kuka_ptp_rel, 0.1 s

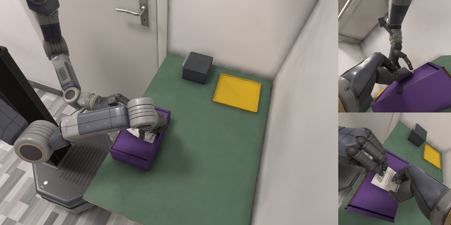R joints -2 52 -26 56 45 -96 -53, 532 -14 911, -13 -21 -97, 8 97 -22, 29, tips 15 24 124, 21 68 125, 4 69 125, -13 71 121, -27 73 109. L joints -1 -11 -41 91 65 45 -72, 470 5 930, 87 -1 -49, -49 0 -87, 0, tips 14 -40 124, 21 -52 125, 4 -53 125, -12 -48 121, -27 -50 109. Torso joints 621. Base. Camera 732 -381 1605, -18 56 -81, 94 33 2

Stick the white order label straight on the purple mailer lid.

R: PTP_REL {A1 0.03, A2 -0.02, A3 0.05, A4 -0.11, A5 0.04, A6 0.14, A7 -0.15}
R: GRIP(30.6)
L: PTP_REL {A1 0.02, A2 0.04, A3 -0.01, A4 -0.02, A5 0.05, A6 -0.02, A7 -0.03}
